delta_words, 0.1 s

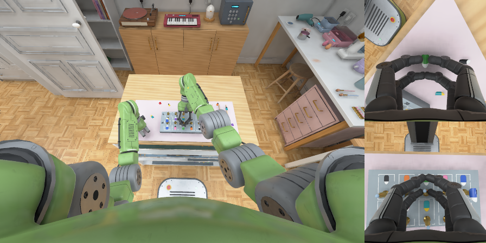R 13 715 384, -7 85 -52, -100 -7 1, 0, tips 18 -5 146, 18 8 146, -18 12 147, -18 -12 147. L -252 764 354, 2 100 2, -69 0 72, 8, tips 19 12 131, 18 -12 131, -18 -6 130, -18 6 130. Base. Camera 781, 0 88 48, 100 0 0

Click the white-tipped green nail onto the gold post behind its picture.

R left 3 away 2 tipnear 1 cw 1 tipright 4 open 1t500503499i500496499m500493498r500507498 L right 0 close 8t500493495i500508496m500507496r500493496 B500500500
